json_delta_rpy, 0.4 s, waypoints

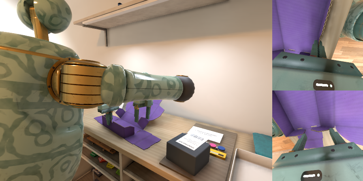R 520 -120 75, -10 2 -99, 98 -17 -10, 77. L 425 42 44, 0 0 -100, -98 19 0, 2. Base. Camera -89 -533 394, 78 58 -21, 59 -80 -1

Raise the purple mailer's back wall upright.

{"right": {"position": {"x": -42.2, "y": 8.0, "z": 0.5}, "rotation": {"roll": 0.2, "pitch": 1.3, "yaw": 0.3}, "grip": 0.69}, "left": {"position": {"x": 1.7, "y": -0.1, "z": -9.3}, "rotation": {"roll": 0.2, "pitch": 0.0, "yaw": 0.7}, "grip": 0.00}, "base": {"forward": 0.0, "left": 0.1, "turn_left": 0.0}}
